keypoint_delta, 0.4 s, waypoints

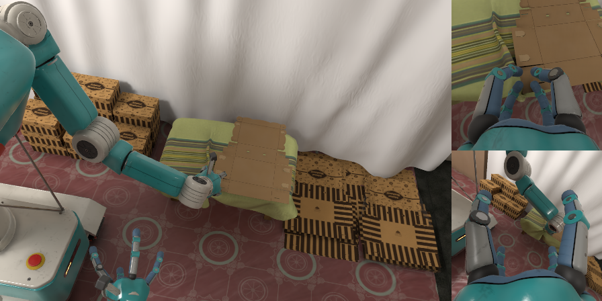R -153 818 358, -17 15 97, 93 35 11, 126, tips 0 -73 123, 72 0 123, 0 72 123, -72 0 123. L 40 1026 708, 27 68 68, 81 -54 21, 22, tips 0 18 124, 18 0 123, 0 -18 123, -18 0 123. Camera 1263, 6 78 63, 100 -7 0

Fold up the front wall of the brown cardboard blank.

R500500500500500500500499500 L505505514495504500487506496t500500500i500500500m500500500r500500500
